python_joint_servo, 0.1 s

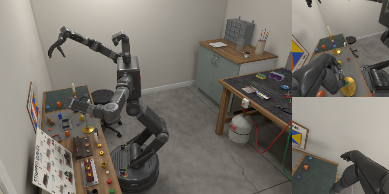R joints 109 36 -70 73 -107 94 -146, 580 -234 1272, 0 0 -100, 100 0 0, 96, tips 15 -12 123, 21 106 124, 4 106 125, -13 107 122, -28 104 102. L joints 83 79 -85 112 129 -66 -34, 327 248 1015, -35 -21 -91, -42 91 -5, 2, tips 18 -33 106, 18 -58 108, 7 -43 68, -10 -41 60, -21 -40 54. Torso joints 325. Base. Camera -12 1637 1943, -7 -86 -51, -100 9 -1
right.servo_j([1.910, 0.634, -1.215, 1.283, -1.867, 1.644, -2.550])
right.gripper.move(0.096)
right.move_thumb(0.015, -0.012, 0.123)
right.move_index(0.021, 0.106, 0.124)
right.move_middle(0.004, 0.106, 0.125)
right.move_ring(-0.013, 0.107, 0.122)
right.move_little(-0.028, 0.104, 0.102)
left.servo_j([1.447, 1.371, -1.482, 1.960, 2.251, -1.157, -0.593])
left.gripper.move(0.002)
left.move_thumb(0.018, -0.033, 0.106)
left.move_index(0.018, -0.058, 0.108)
left.move_middle(0.007, -0.043, 0.068)
left.move_ring(-0.010, -0.041, 0.060)
left.move_little(-0.021, -0.040, 0.054)
torso.move(0.325)
base.move(0.000, 0.000, 0.000)

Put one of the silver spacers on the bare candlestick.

right.servo_j([1.910, 0.633, -1.216, 1.281, -1.867, 1.643, -2.551])
left.servo_j([1.432, 1.380, -1.487, 1.979, 2.243, -1.137, -0.596])
left.gripper.move(0.000)
left.move_thumb(0.018, -0.035, 0.105)
left.move_index(0.020, -0.055, 0.107)
